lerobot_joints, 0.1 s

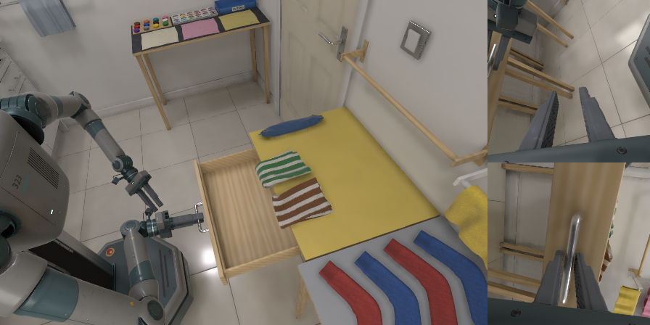R joints 30 19 -102 109 -52 -99 7, 479 -15 683, 98 0 -21, 21 0 98, 18. L joints -5 61 -64 117 72 3 -96, 292 156 604, 39 -78 -49, -77 1 -64, 33. Torso joints 647. Base. Camera 582 -583 1641, 12 63 -77, 95 -29 -9
{"right_j1.pos": 29.6, "right_j2.pos": 18.6, "right_j3.pos": -101.9, "right_j4.pos": 108.6, "right_j5.pos": -51.9, "right_j6.pos": -98.8, "right_j7.pos": 7.2, "right_grip.pos": 14, "left_j1.pos": -4.5, "left_j2.pos": 61.2, "left_j3.pos": -63.8, "left_j4.pos": 116.9, "left_j5.pos": 72.0, "left_j6.pos": 2.5, "left_j7.pos": -96.4, "left_grip.pos": 26, "t1.pos": 647.5, "forward.pos": 0.0, "left.pos": 0.0, "turn_left.pos": 0.0}

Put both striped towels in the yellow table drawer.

{"right_j1.pos": 29.6, "right_j2.pos": 18.5, "right_j3.pos": -101.8, "right_j4.pos": 108.6, "right_j5.pos": -51.7, "right_j6.pos": -98.8, "right_j7.pos": 7.1, "right_grip.pos": 28, "left_j1.pos": -11.8, "left_j2.pos": 59.9, "left_j3.pos": -46.0, "left_j4.pos": 121.2, "left_j5.pos": 68.6, "left_j6.pos": -13.5, "left_j7.pos": -86.8, "left_grip.pos": 26, "t1.pos": 647.4, "forward.pos": 0.2, "left.pos": 0.1, "turn_left.pos": 0.0}
